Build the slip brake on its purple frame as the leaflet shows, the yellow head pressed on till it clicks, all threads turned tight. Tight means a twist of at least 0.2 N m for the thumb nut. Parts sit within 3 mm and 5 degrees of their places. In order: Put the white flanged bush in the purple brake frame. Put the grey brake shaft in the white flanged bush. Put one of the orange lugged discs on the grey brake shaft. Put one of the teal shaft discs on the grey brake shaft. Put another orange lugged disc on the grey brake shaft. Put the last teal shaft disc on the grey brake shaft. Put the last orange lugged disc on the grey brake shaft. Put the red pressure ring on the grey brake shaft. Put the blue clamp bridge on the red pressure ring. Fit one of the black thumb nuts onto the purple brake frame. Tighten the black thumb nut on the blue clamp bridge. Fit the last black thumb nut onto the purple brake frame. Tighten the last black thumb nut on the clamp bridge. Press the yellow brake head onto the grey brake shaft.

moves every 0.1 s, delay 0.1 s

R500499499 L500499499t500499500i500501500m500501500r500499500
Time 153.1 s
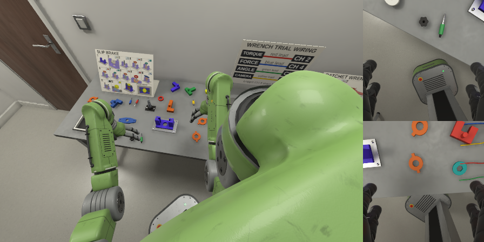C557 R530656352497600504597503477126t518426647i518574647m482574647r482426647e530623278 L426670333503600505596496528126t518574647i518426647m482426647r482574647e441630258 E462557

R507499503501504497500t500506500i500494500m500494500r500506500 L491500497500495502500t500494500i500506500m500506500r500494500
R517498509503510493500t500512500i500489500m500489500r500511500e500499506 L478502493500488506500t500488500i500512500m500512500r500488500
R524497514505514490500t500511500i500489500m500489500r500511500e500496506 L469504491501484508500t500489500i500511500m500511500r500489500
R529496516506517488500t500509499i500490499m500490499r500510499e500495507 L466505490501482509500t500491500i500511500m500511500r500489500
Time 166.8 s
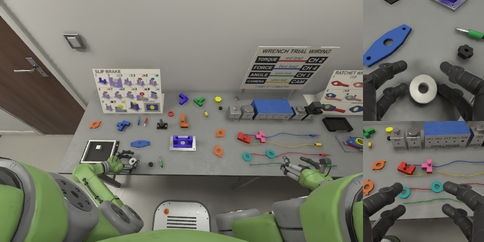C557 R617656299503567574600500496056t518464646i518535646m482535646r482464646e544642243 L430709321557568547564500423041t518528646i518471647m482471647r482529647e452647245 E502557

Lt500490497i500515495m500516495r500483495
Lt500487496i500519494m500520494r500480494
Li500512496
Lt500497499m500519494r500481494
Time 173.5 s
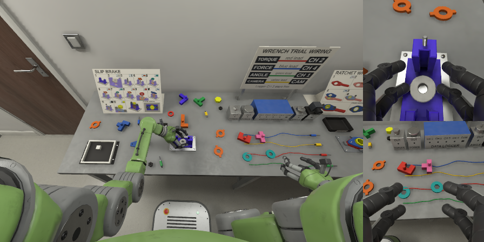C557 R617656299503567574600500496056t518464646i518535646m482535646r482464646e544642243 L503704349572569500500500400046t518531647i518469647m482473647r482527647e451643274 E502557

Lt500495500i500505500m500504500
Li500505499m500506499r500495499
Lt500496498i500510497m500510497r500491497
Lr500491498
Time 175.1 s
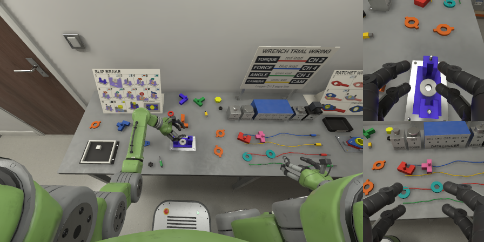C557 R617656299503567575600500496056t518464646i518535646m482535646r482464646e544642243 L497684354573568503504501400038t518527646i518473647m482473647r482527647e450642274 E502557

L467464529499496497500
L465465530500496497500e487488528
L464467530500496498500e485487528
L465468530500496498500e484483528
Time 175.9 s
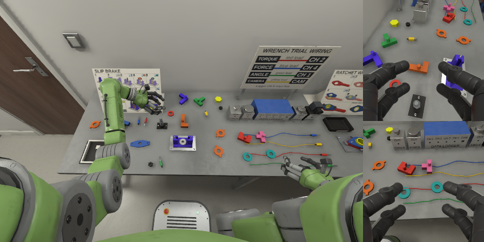C557 R617656299503567574600500496056t518464646i518535646m482535646r482464646e544642242 L470656378576563512516499401039t518528646i518472647m482472647r482528647e439629295 E502557

L492493506501499500500
hold
L500498499
hold
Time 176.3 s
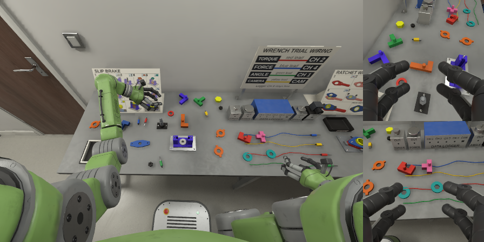C557 R617655299503567574600500496056t518464646i518535646m482535646r482464646e544642242 L467653381577563514518500402039t518528646i518472647m482472647r482528647e437626298 E502557

Re499497500 Le500500501
R500502499 L500502499
R499509499e500508500 L500509499e500508501
R500516499e500519500 L500517499e500518501
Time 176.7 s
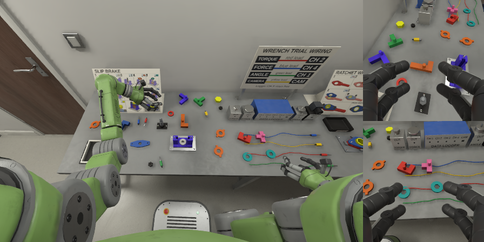C557 R617656299503567574600500496056t518464646i518535646m482535646r482464646e544641243 L467654381577563514518500402039t518528646i518472647m482472647r482528647e437626298 E502557

R500522499e501525500 L500523499e500525501
R500527499e499525500 L500526499e500525501
R500529499e498524500 L500528499e500524500
R500526499e499523500 L500526499e500523500
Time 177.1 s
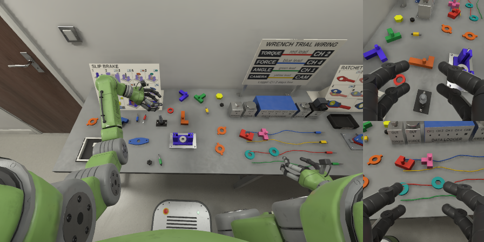C557 R617657299503567574600500496056t518464646i518535646m482535646r482464646e544641242 L467655381577563514518500402039t518528646i518472647m482472647r482528647e437626298 E502557

R500522499e500523500 L500522499e500522501
R500521499e500523500 L500521499e500522501
R500520499e501523500 L500520499e500522501
R500516499e502522500 L500515499e500521501
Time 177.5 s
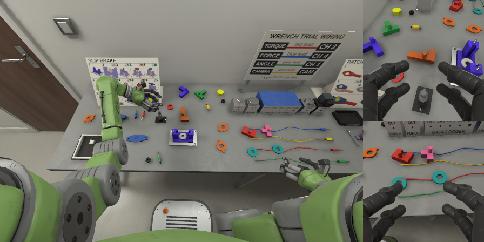C557 R617658299503567574600500496056t518464646i518535646m482535646r482464646e543641242 L467655381577563514518500402039t518528646i518472647m482472647r482528647e437626298 E502557

R500508499e502514500 L500508499e500513501
R500502499
hold
hold
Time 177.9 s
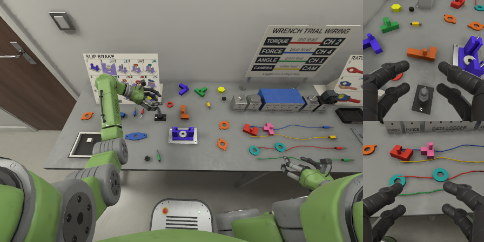C557 R617656299503567574600500496056t518464646i518535646m482535646r482464646e544642242 L467653381577563514518500402039t518528646i518472647m482472647r482528647e437627298 E502557

hold
L500501499
L501507498
L503515498499501500500
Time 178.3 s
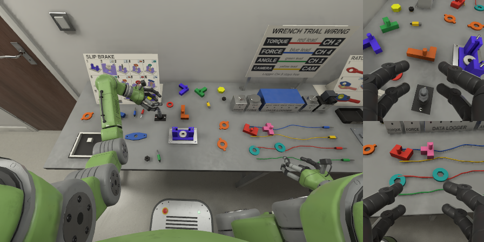C557 R617656299503567574600500496056t518464646i518535646m482535646r482464646e544642243 L467654381577563514518500402039t518528646i518472647m482472647r482528647e437627298 E502557

L503523498499502500500
L503526499
L502526498
L500524498
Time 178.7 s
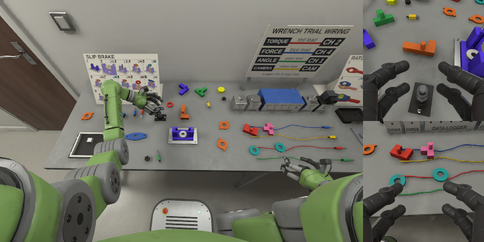C557 R617656299503567574600500496056t518464646i518535646m482535646r482464646e544642242 L469664381577563511516499401039t518528646i518472647m482472647r482528647e438628298 E502557

L499520499
L500514499
L500507499
hold
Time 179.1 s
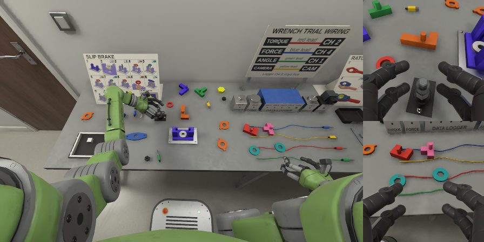C557 R617656299503567574600500496056t518464646i518535646m482535646r482464646e544642242 L469672381577563512516499401039t518528646i518472647m482472647r482528647e438628298 E502557

hold
Lt500498500i500503500m500503500r500496500
Lt500492500i500508500m500509500r500491500
Lt500488500i500512500m500512500r500487500
Lt500494500i500505500m500505500r500498499
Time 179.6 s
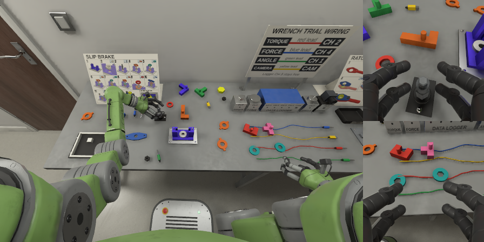C557 R617656299503567574600500496056t518464646i518535646m482535646r482464646e544642243 L468672381577563512516499401033t518525646i518475647m482475647r482525647e438628298 E502557

Lt500495498i500508497m500509497r500491497
Lt500498500i500502500m500503500r500496500
Lt500497500i500505499m500505499r500495499
Lt500492497i500512496m500513495r500487495
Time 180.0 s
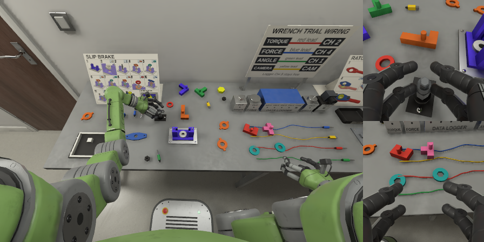C557 R617656299503567574600500496056t518464646i518535646m482535646r482464646e544642242 L468672381577563512516499401016t518516646i518484645m482483646r482517646e438628298 E502557

Lt500486494i500520491m500522490r500479490
Lt500488494i500518491m500523489r500478489
Lt500493497i500511495r500479490
Lt500499500i500501500m500514495r500488495
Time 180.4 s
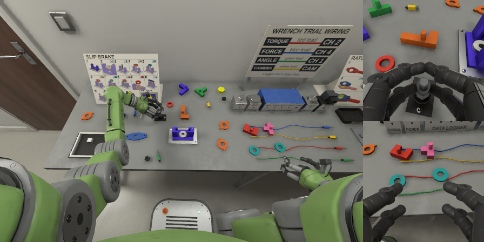C557 R617656299503567574600500496056t518464646i518535646m482535646r482464646e544642242 L468672381577563512516499401000t518507643i518496641m482485646r482515645e438628298 E502557

Lt500507503i500491504m500504499r500498500
Lt500508502i500490503m500503499r500499499
Lt500504501i500495501m500506498r500494498
Lt500493497i500509496m500515494r500485494
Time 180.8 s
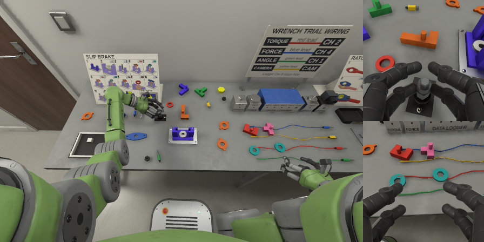C557 R617656299503567574600500496056t518464646i518535646m482535646r482464646e544642242 L468672381577563512516499401010t518514645i518488644m482484646r482517646e438628298 E502557

Lt500486495i500518492m500523490r500477490
Lt500489495
Lt500496498i500506497m500518492r500482492
L500493499t500504501i500496502m500508497r500492497
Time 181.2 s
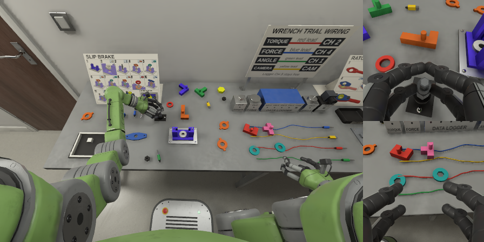C557 R617656299503567574600500496056t518464646i518535646m482535646r482464646e544642242 L468672381577563512516499401000t518507643i518496641m482485646r482515645e438628298 E502557

L500486499t500508503i500489504m500502499r500498500
L500481499500501500500
L501477498t500499499i500502499m500511496r500489496
L505470495500502500500t500489495i500515493m500520491r500480491
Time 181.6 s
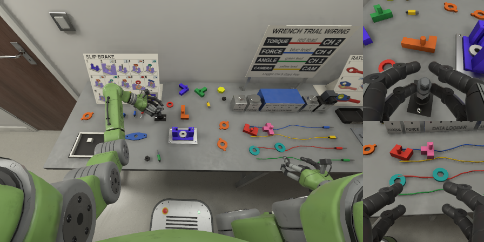C557 R617656299503567574600500496056t518464646i518535646m482535646r482464646e544642243 L468666381577563511515499401011t518515645i518487645m482484646r482517646e438628298 E502557

L510463490500503500500t500487494i500518491m500523489r500477489
L521463480500504500500t500492497i500512495m500522490r500478490
L532469470500505500500t500500501i500501500m500513495r500487495
L540479463500505499500t500507503i500490504m500503499r500497499
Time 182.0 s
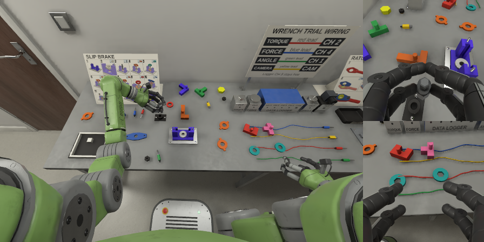C557 R617656299503567574600500496056t518464646i518535646m482535646r482464646e544642242 L475652374577564509511500401000t518508643i518496641m482485645r482515645e440628296 E502557

L544490459500506499500t500508503i500490504m500502500r500498500
L545502458499506499500t500503501i500495502m500506498r500494498
L543511460499506499500t500493497i500509496m500516494r500484494
L534522468499505499500t500487493i500518491m500523489r500477489
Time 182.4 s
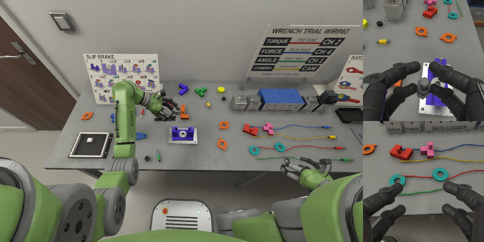C557 R617656299503567574600500496056t518464646i518535646m482535646r482464646e544642243 L493649358577564503504500400009t518514645i518488645m482484646r482516646e447634285 E502557

L524529477500504499500t500489495r500478490
L513528486500503499500t500497498i500505497m500518492r500482492
L505521494500502500500t500504502i500495502m500508497r500492497
L501512498t500508503i500489504m500502499r500498499
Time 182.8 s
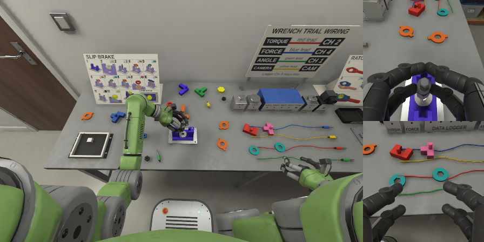C557 R617656299503567574600500496056t518464646i518535646m482535646r482464646e544642243 L502661349578563499499500400000t518508642i518496641m482485645r482516645e450639275 E502557

hold
Lt500498499i500502499m500511496r500489496
L499499498t500489495i500515493m500520491r500480491
Lt500487495i500518492m500523490r500478490
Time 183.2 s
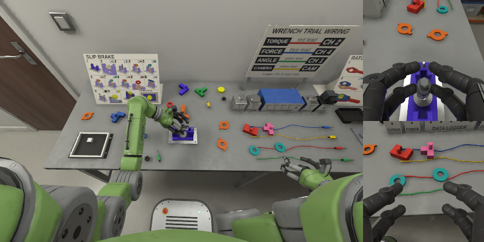C557 R617656299503567574600500496056t518464646i518535646m482535646r482464646e544642243 L503663349577563499498500400006t518512644i518490643m482485645r482516645e451640275 E502557

Lt500492497i500512495m500522490
Lt500497499i500505498m500518493r500482493
L500501500t500504501i500495502m500508497r500492497
L501506500499501500500t500508503i500489504m500502500r500498500
L501510499i500490504
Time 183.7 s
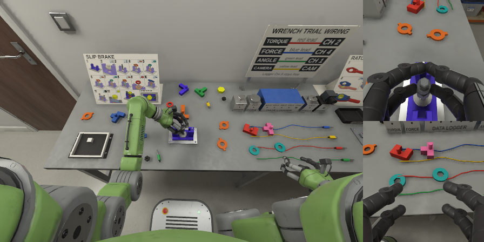C557 R617656299503567574600500496056t518464646i518535646m482535646r482464646e544642243 L503663349577563499499500400000t518509643i518495642m482485645r482516645e451640275 E502557

L500511499500501500500t500499500i500501500m500510497r500490497
L500511500t500490496i500514494m500520492r500480492
L500511499t500487494i500518491m500523489r500477489
L499509499t500491496i500513494r500478490
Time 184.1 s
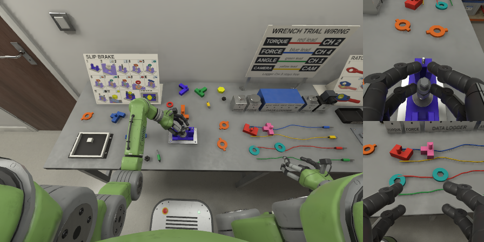C557 R617656299503567574600500496056t518464646i518535646m482535646r482464646e544642243 L503668349577563497497499400001t518510644i518493643m482485646r482516646e451640275 E502557

L499507499t500496498i500506497m500519491r500481491
L500504499t500499499i500503499m500516493r500484493
L500502499t500506501i500494502m500507497r500493497
Lt500514503i500483505m500495500r500504500
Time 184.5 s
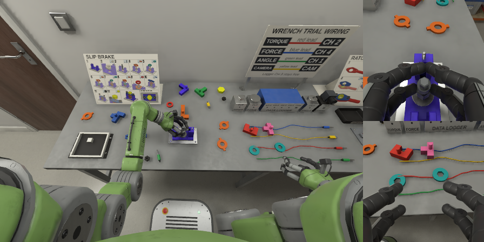C557 R617656299503567574600500496056t518464646i518535646m482535646r482464646e544642243 L503671349577563497497499400000t518508643i518496641m482485646r482516646e451640274 E502557

Lt500516504i500479505m500490501r500509501
Lm500489501r500509501
Lt500505501m500493501
Lm500498500r500502500
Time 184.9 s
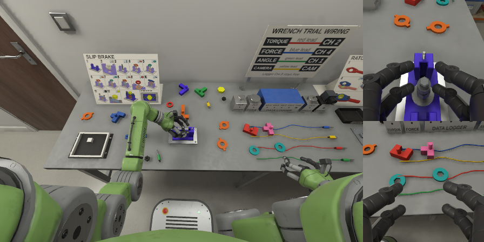C557 R617656299503567574600500496056t518464646i518535646m482535646r482464646e544642243 L503671349577563497497499400031t518524647i518477646m482477646r482523646e451641274 E502557

Li500499500
Lt500499500
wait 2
Rt500498501i500502501m500502501r500498501
Rt500490503i500510503m500510503r500490503
Rt500479503i500523503m500523503r500477503
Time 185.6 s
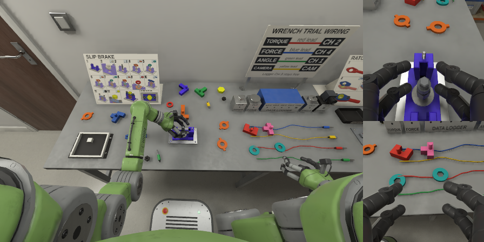C557 R617656299503567574600500496059t518462647i518537647m482537647r482463647e544642243 L503671349577563497497499400034t518525647i518474647m482475646r482525646e451641274 E502557

Rt500470500i500531500m500531500r500469500
Rt500474497i500527497m500527497r500473497
Rt500485497
Rt500493498i500507498m500507498
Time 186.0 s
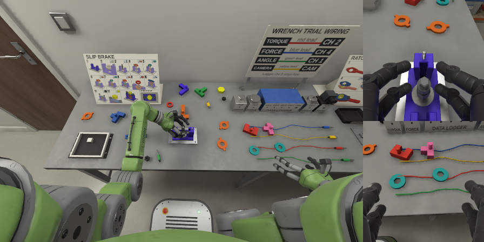C557 R617656299503567574600500496124t518430647i518570648m482570648r482430648e544642243 L503671349577563497497499400034t518525647i518474647m482475646r482525646e451641274 E502557

hold
Rt500499500
hold
R498500501499498500500t500509500i500495500m500495500r500505500 L499495499
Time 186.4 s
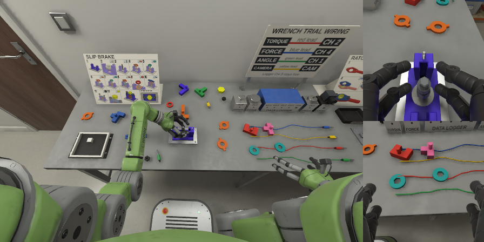C557 R617656299503567574600500496126t518425646i518574647m482574647r482427647e544642243 L503671349577563497497499400034t518525647i518474647m482475646r482525646e451641274 E502557

R496501505498494500500t500513500i500489500m500489500r500511500 L499488499
R494502511496489500500t500511500i500489500m500489500r500511500 L499478499500498500500
R492503518494483499500t500508500i500489500m500489500r500511500 L499466500500493500500e500501497
R493505526493478499500t500506500i500489500m500489500r500511500 L495458503500488500500e499501496
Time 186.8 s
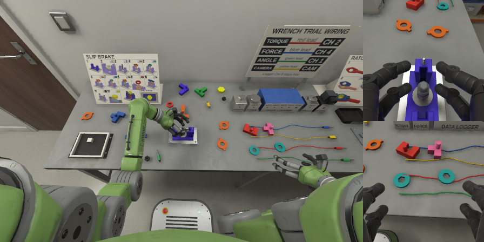C557 R615657303494570571600500508108t518439647i518562647m482562647r482438647e547642243 L503664349577564499500499400034t518525647i518474647m482475646r482525646e451640274 E502557

R497506533491475498500t500505500i500489500m500489500r500511500 L489453508500486499500e498497501
R501506540491474497500t500505500i500489500m500489500r500511500 L482456515500485499500e496495507
R503506546491473496500t500506500i500489498m500489498r500511498 L475469523500485499500
R501506549492473495500t500507500i500489493m500489493r500511493 L468484530500484499500
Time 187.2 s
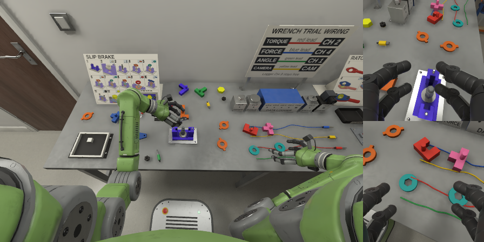C557 R613661318473579555589500545087t518446647i518548647m482548647r482452647e563639250 L497646355576563516522499402034t518525647i518474647m482475646r482525646e450639275 E502557

R495505550492473494500t500508500i500488488m500488488r500512487 L462499535500484499500
R487505548493473493500t500509496i500495493m500495493r500505493 L459511537501483500500
R479505544494473491500t500509493i500496493m500496493r500504493 L459518536501482500500
R472506539495473491500t500509490 L460522535501482500500i500501500
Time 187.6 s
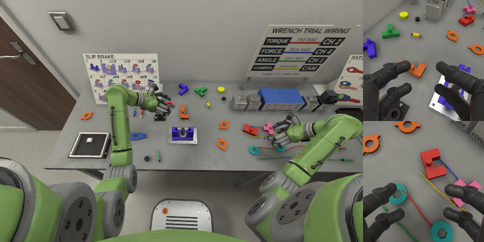C557 R610664339462587531564501577063t518457645i518536637m482536637r482464636e578631268 L481647370570563534544499410034t518525647i518474647m482475646r482525646e446638278 E502557

R468506535496473491500t500505493 L461525534501482500500
R465506531497473490500t500503495 L464523533502482500500
R462506526498473490500t500503496 L468521529502484500500
R461506520499473490500t500503501i500494498m500494498r500506498 L474517523501487501500
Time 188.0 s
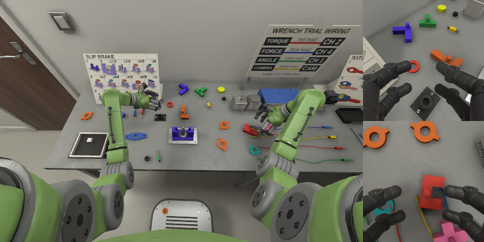C557 R596667353466594509527500596053t518465635i518534633m482534633r482467633e577626283 L465656386560562551565498424033t518524647i518475646m482475646r482525646e443638280 E502557

R460506513499473490500t500499502i500500499m500500499r500500499 L481512516501490501500
R460507508500473490500t500500499i500500499m500500499r500499500 L488507509501494501500
R462507504502473490500t500500497i500503501m500503501r500497501 L495503503
R465508503503473491500t500501497
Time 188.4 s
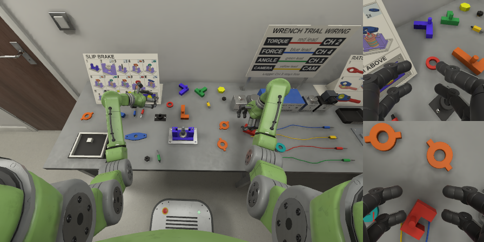C557 R580671359480598497486500599050t518466635i518532632m482532632r482468632e567627290 L458661393553562558574499433033t518525647i518475646m482475646r482525646e441637282 E502557

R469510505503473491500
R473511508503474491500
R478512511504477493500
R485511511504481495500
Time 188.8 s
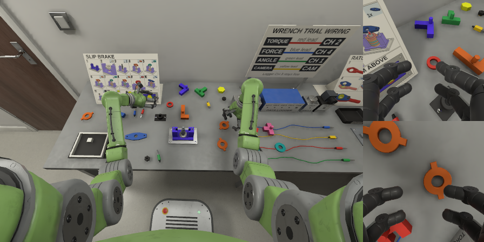C557 R567676362495600496448501586051t518467633i518534633m482534633r482467633e558630290 L458661393553562558574500433033t518525647i518475646m482475646r482525646e441637282 E502557

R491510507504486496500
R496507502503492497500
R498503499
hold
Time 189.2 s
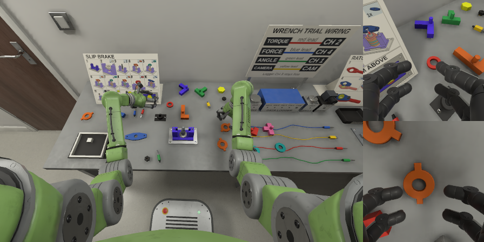C557 R564680365500600500434500575051t518467633i518534633m482534633r482467633e554632290 L458661393553562558574500433033t518525647i518475646m482475646r482525646e442637282 E502557

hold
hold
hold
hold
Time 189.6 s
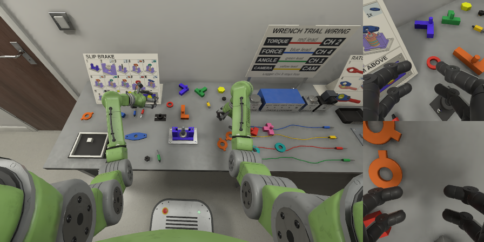C557 R564680365500600500434500575051t518467633i518534633m482534633r482467633e554632290 L458661393553562558574500433033t518525647i518475646m482475646r482525646e442637282 E502557

R502497491 L500499499
R505495482
R507493474500501500500
R508493470
